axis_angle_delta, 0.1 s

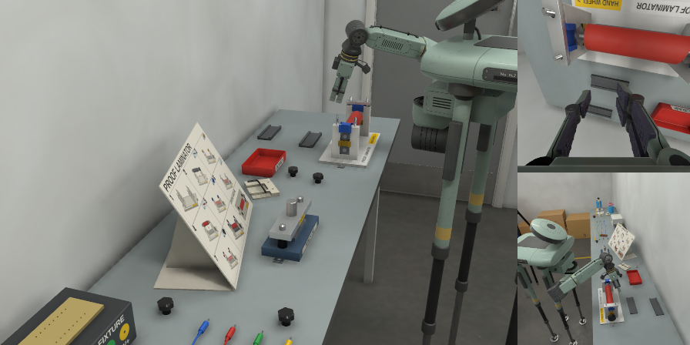R 639 -99 202, 33 -8 -94, -42 88 -23, 42. Base. Camera -362 1529 735, 59 -69 -41, -77 -64 -3

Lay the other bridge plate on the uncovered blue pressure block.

position: 1.3 6.1 -0.3; rotation: 0.11 -0.66 0.74 7.4
base: 0.0 0.0 0.0
